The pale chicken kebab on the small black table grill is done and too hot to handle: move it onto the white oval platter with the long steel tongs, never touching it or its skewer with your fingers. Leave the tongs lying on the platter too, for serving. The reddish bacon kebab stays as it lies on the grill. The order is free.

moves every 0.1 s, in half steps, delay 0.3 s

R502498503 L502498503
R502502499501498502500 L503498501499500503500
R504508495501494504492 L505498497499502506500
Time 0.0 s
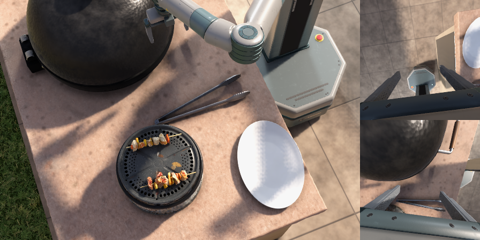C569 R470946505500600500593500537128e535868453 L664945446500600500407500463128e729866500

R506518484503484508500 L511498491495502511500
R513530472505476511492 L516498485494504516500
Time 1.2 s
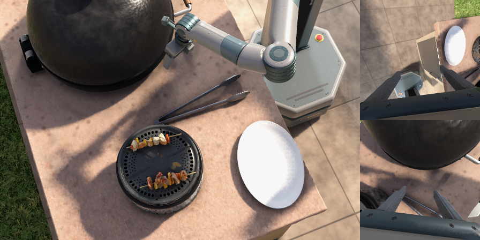C569 R475964486476597504565513575090e561881443 L671944434466594492410465473128e747879506

R517552446506460520500 L525494472491508530500
R517552446506460520492 L525494472491508530500
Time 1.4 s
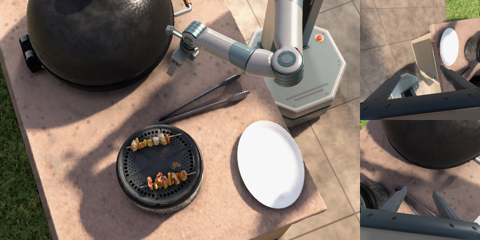C569 R477970480468595503551515585083e572890441 L674944431455589491414454477128e751886508

R517550446506460520500 L523492473492506527500
R519550445506460520493 L522494476492506527500
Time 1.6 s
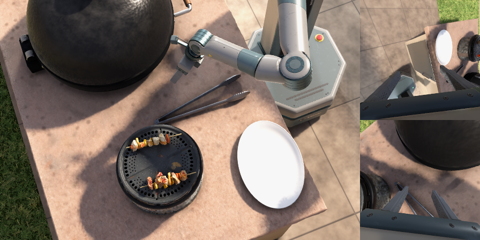C569 R477974476464593501542515589076e575894441 L675944428449585490417448480128e753889509

R517550446507460522500 L518494481493506522500
R517552446507460522497 L513496487494504516500
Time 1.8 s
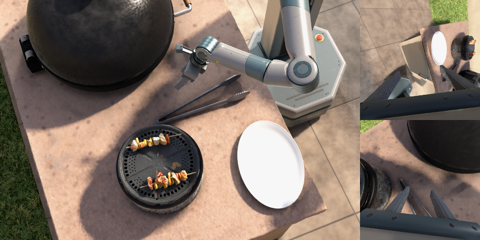C569 R479980470457590498527515595068e586905442 L678943425439579489423438484128e754896510

R510550450508460519500e561596534 L507494493497502509500
R500550457508458519500e546596537 L502496499
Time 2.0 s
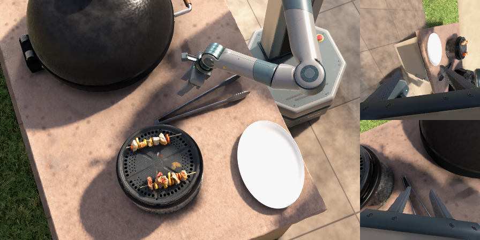C569 R481985464452587494514514598061e593914444 L680943423433574489428432487128e755900510

R487546466508458519500
R476544475506460520500
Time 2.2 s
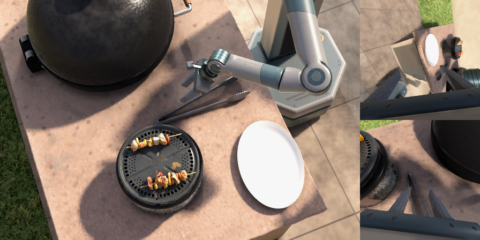C569 R482988461448585491504512599058e596918445 L680943422431571489430430488128e755901510

R472542480506460520500
R473540484505464518500
